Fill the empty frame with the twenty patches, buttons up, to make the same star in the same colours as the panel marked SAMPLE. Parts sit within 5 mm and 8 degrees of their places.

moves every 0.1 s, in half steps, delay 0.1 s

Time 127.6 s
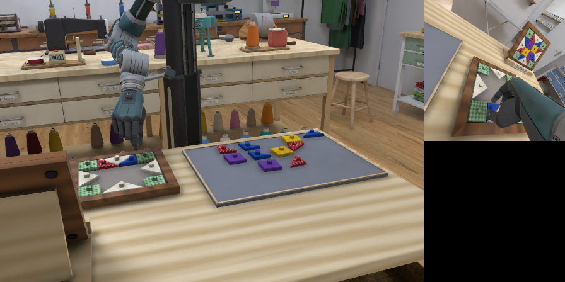C522 R447600500499600499495499400008t515531624i515564626m506544572r490540565l478540558e419545601

R623500543500478500500m500500502e503506488
R623500543501478498500e511512485
R621502542501478498500l500499501e527520488
R624502541500478500500e524520475
R623500543500478500500e523520467
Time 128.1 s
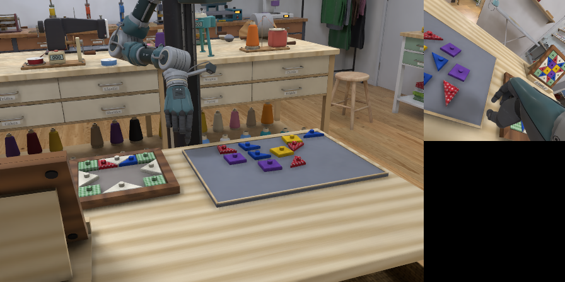C522 R480600511500600500515500401008t515531624i515564626m507544574r490540566l479539560e423548600

R619500541502478501500e538526473
R621500542503478499500e548528471
R623502543500478500500e543526458
R621502542500478500500e551526459
R622500540501478498500e559526456
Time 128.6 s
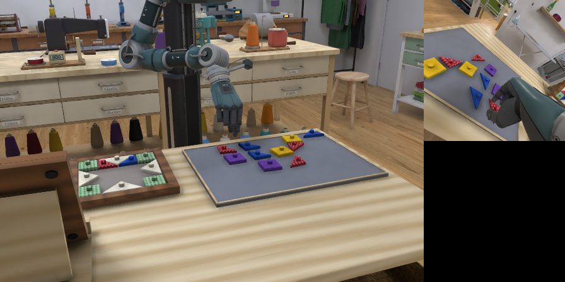C522 R513600522499600499535500406008t515531624i515564626m507544574r490540566l478539560e433555591

R622500540501478498500e561522450
R621500542500478500500e567520446
R621500542502480501500e572516444
R621502542503480499500e574510436
R618504541501478498500e576504441
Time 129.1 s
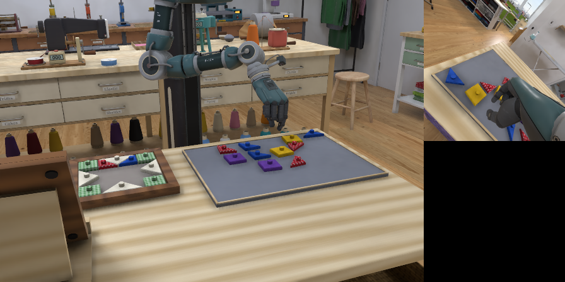C522 R546600533500600500552500415008t515531624i515564626m507544574r490540566l478539560e451561579

R607508536500480500500e572498444
R592508534500484500500e567494446
R569508526501488498500e549490454
R547508518501492498500e535494474
R524508510
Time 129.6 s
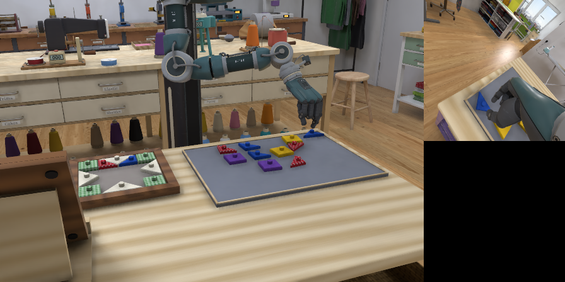C522 R570602541500600499565500424008t515531624i515564626m507544574r490540566l478539560e469560564

R510506507501498498500
R503504503
hold
R499502502
hold
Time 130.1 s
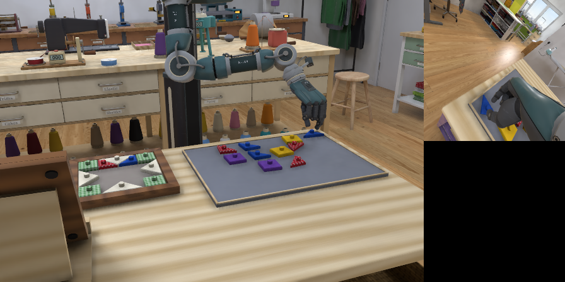C522 R572604542500600500566500425008t515531624i515564626m507544574r490540566l478539560e472560564

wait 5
R498500504
hold
hold
hold
R502502501
R502506501
R502510501
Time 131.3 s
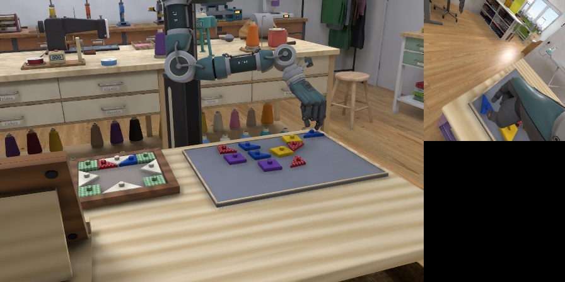C522 R572604542500600500566500425008t515531624i515564626m507544574r490540566l478539560e472560564

R501510503
R501508503
R501506503
hold
R499500502
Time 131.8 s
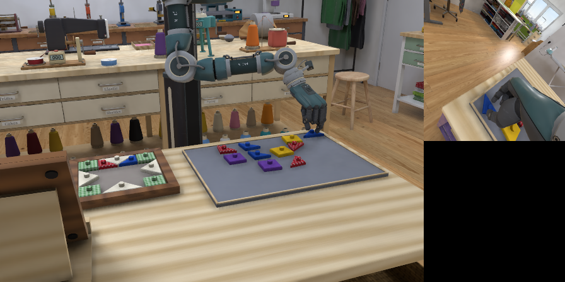C522 R573607542500600500566500425008t515531624i515564626m507544574r490540566l478539560e472560564

hold
hold
R499500502t500504500i501494500e500496489
R499502502e501494483
R499504502t500504500i501493500
R500506504t500501500i501493499
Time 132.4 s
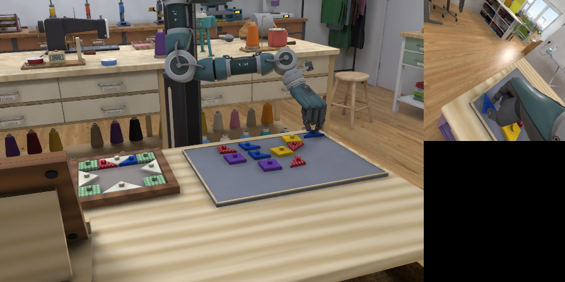C522 R572607542500600500566500425003t515534624i516559626m507544574r490540566l478539560e472560562

Rt500504499i501494498l500500499
Rt501510497i502490496m500500497r500500497l501501498
Rt501514495i502486494l501501497
Rm500500497r500500497
R498498504t502514496i502486495m500500497r500500497l501500498
R498492504m500500497r500500497l500500498
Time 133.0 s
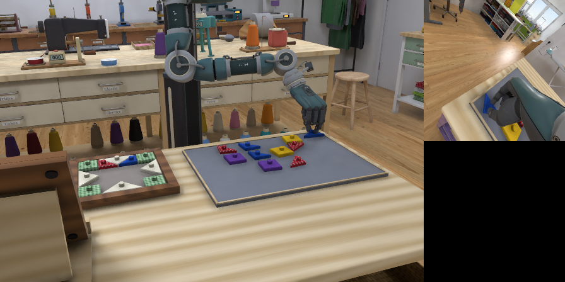C522 R573608542501600500566499425001t515535624i516557625m507544571r490540563l479540557e472560562

R500482504m500500497r500500497l500500498
R498474499
R486472483500502500500m500500497r500501497l500501498
R467474461499504502500
R441478435499510502500
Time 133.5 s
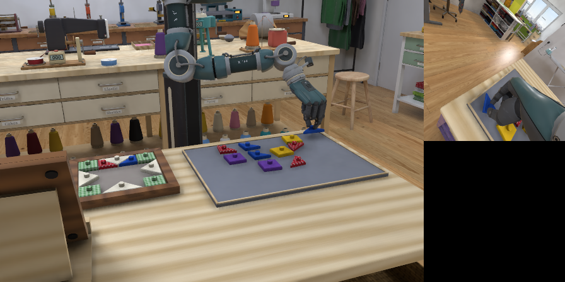C522 R571603540500600500565500424001t515535624i516557625m507544567r490541559l479540554e471559561

R420482413500514500500m500500497r500501498l500501498e434484460
R407488407500514500500e423478457
R405492408500514500500e422474464
R404496414500516500500m500501499r500501499e422472473
R404498421500516500500e423468477
